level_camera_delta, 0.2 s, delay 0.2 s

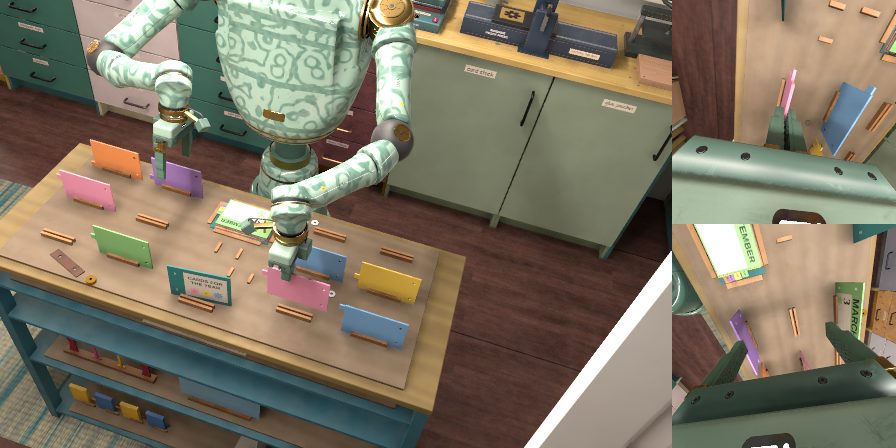R -297 974 1114, -6 98 -17, -30 -18 -94, 110. L -8 1014 825, 0 100 0, 31 0 95, 3. Base. Camera 1166, 7 72 69, 100 -10 0

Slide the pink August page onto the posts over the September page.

R597485475453479509500 L474444541524481502497 B500500500
